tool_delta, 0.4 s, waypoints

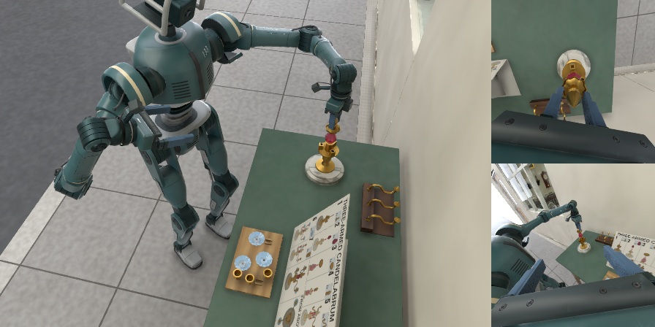R -186 688 730, 75 37 54, 56 6 -82, 110. L 302 980 1039, 0 100 -1, 55 0 83, 36. Base. Camera 1254, -1 76 65, 100 2 0

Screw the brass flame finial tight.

R500500500 L500500500500500397500 B500499500
